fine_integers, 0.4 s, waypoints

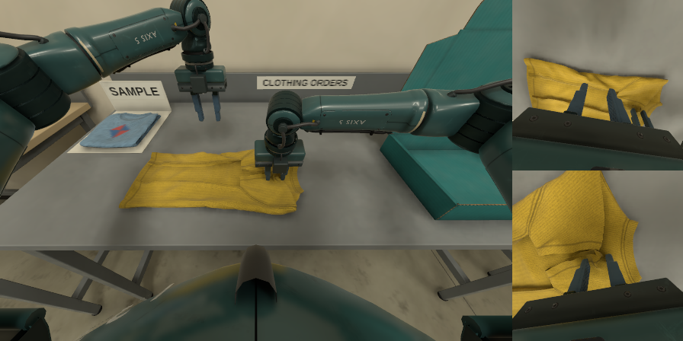R 449 -54 21, 19 -1 -98, 1 -100 1, 30. L 570 130 136, -3 0 -100, 1 -100 0, 36. Base. Head 0 45. Camera 111 0 380, 71 0 -71, 0 -100 0
44880,-5368,2081,31154,166,2939,3008,56966,13017,13603,31399,94,-524,3620,0,0,0,-6,7871

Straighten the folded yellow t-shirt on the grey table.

44891,-5252,2117,31152,171,2925,2517,56961,13015,13601,31383,86,-507,3620,-1,2,0,-13,7868
